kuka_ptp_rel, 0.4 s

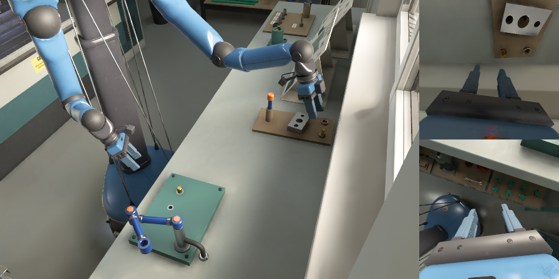R joints 2 -16 129 21 -95 124, 391 -146 9, 30 35 -89, 84 -53 8, 54. L joints 17 50 64 0 -92 0, 739 413 153, 35 11 -93, -28 96 0, 40. Torso joints 600. Base. Camera 1277 -403 886, -61 41 -67, 60 79 -6

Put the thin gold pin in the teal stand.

R: PTP_REL {A1 0.11, A2 -0.01, A3 -0.03, A4 0.06, A5 0.01, A6 -0.10}
L: PTP_REL {A1 3.51, A2 1.60, A3 -11.43, A4 0.02, A5 12.35, A6 -0.08}
